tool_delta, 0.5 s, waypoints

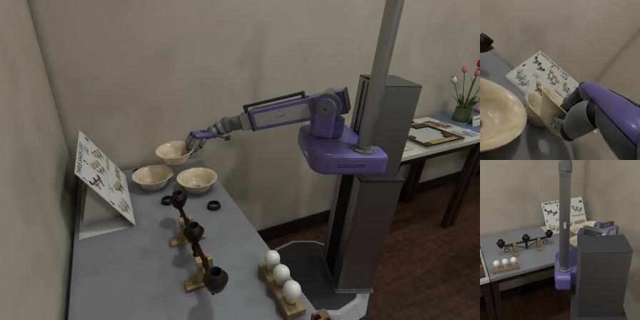R -232 592 1280, -51 80 -30, -69 -60 -41, 0, tips 18 41 121, 21 54 121, 5 50 122, -12 51 119, -27 54 107. Base. Camera 726, 1 44 90, 100 -1 0

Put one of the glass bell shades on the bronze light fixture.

R599582510499509485500t494531481i498477489m500493496r500498499l500498500 B500500500
